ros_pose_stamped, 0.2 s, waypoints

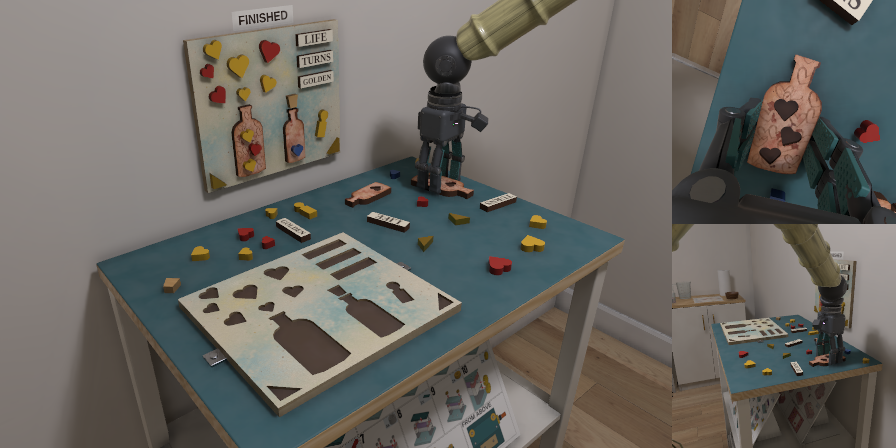R 745 -293 22, 0 0 -100, -2 100 0, 57. Base. Camera 157 582 477, 63 -62 -47, -71 -70 -2
pose: {position: {x: 0.7452, y: -0.2929, z: 0.0218}, orientation: {x: 0.009, y: -1.000, z: 0.001, w: 0.001}}
gripper: {position: 0.0573}
base: {forward: 0.0000, left: 0.0000, turn_left: 0.000}

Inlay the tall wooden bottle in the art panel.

pose: {position: {x: 0.7453, y: -0.2931, z: 0.0242}, orientation: {x: 0.009, y: -1.000, z: 0.001, w: 0.001}}
gripper: {position: 0.0509}
